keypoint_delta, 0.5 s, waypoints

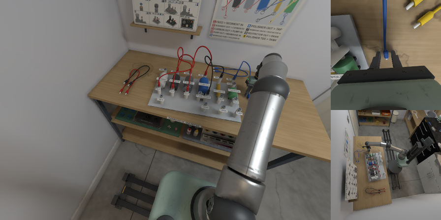R 531 599 561, -2 99 -11, 98 -1 -20, 30. Base. Camera 1423, 0 80 59, 100 0 0

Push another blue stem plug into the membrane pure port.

R502502504496498488496499488
